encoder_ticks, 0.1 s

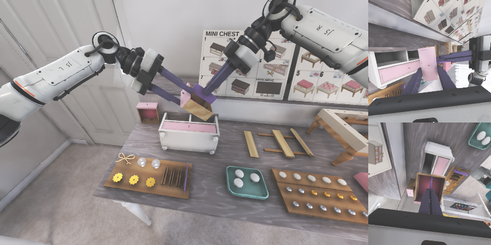R joints 100 31 -78 68 -62 86 -48, 560 -82 275, 1 57 -82, -100 1 -1, 3. L joints 86 33 -70 78 -57 69 41, 541 1 265, 0 -82 -57, 0 -57 82, 49. Torso joints 293. Base. Head 0 42. Camera 154 0 489, 74 0 -67, 0 -100 0
3186,2406,1161,2822,1341,3028,1500,3,3031,2426,1254,2937,1400,2828,2520,49,293,0,0,2048,2049,2527

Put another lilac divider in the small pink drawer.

3185,2403,1160,2823,1340,3024,1502,5,3030,2426,1254,2938,1401,2827,2519,39,293,0,0,2048,2049,2526
